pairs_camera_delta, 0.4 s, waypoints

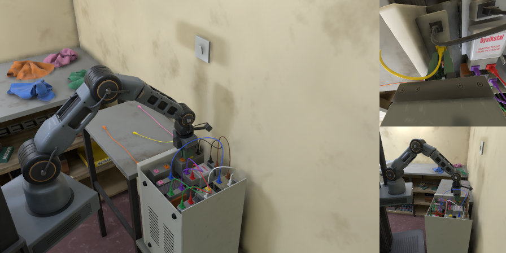R -12 108 1470, 6 80 60, 58 46 -68, 9. Camera 968, 1 -84 -55

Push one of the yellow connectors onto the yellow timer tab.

position x=-1 y=+0 z=+0 rotation rx=-0.5 ry=-0.4 rz=+0.6 grip=+15
